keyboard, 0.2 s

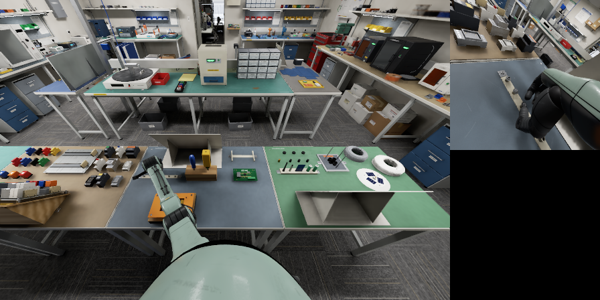R -439 801 569, 0 100 0, -50 0 86, 11, tips 22 35 129, 24 77 130, 8 53 90, -13 48 80. Base. Head 0 45. Camera 811, 0 71 71, 100 0 0

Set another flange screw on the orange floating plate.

> x6 thumb 0 5 0 index 0 -5 0
